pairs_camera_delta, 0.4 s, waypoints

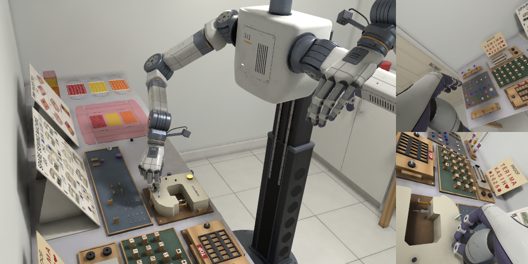R -145 183 1306, -3 88 47, -18 46 -87, 7, tips 18 34 124, 22 50 122, 5 62 126, -10 43 56, -22 42 51. L 280 -43 781, -4 88 48, 85 -22 48, 96, tips 15 12 123, 21 -106 124, 4 -106 125, -13 -107 122, -28 -104 102. Base. Camera 859, 4 -88 -48

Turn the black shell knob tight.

R: position x=-8 y=+0 z=+3 rotation rx=+1.2 ry=-14.6 rz=-7.2 grip=+20 thumb thumb_x=-3 thumb_y=-9 thumb_z=+0 index index_x=+1 index_y=+19 index_z=+3 middle middle_x=+0 middle_y=+7 middle_z=+0 ring ring_x=+0 ring_y=-1 ring_z=+4 little little_x=+0 little_y=-2 little_z=+4 | L: position x=-2 y=+0 z=+0 rotation rx=+0.0 ry=+0.0 rz=-0.1 | base forward=+0 left=+0 turn_left=+0.0
